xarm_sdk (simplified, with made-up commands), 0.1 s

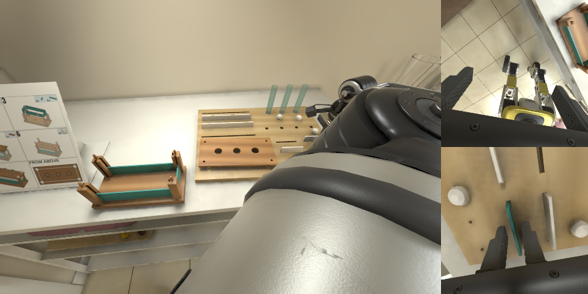R 91 -586 895, 0 0 -100, 70 -72 0, 21. L 365 171 1254, 0 0 -100, 0 -100 0, 110. Base. Head -49 48. Camera 92 -60 1333, 44 -51 -74, -76 -65 0
right.set_servo_cartesian([90.8, -586.1, 895.3, -179.8, 0.2, 44.1])
right.set_gripper_position(160)
left.set_servo_cartesian([365.5, 171.1, 1253.7, 179.9, 0.0, 0.1])
left.set_gripper_position(850)
base.move(0.0, 0.0, 0.0)
head.move(-49.2, 48.1)

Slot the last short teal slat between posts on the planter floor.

right.set_servo_cartesian([90.8, -586.1, 890.3, -179.8, 0.3, 44.0])
right.set_gripper_position(0)
left.set_servo_cartesian([365.4, 171.2, 1254.0, 179.9, 0.0, 0.1])
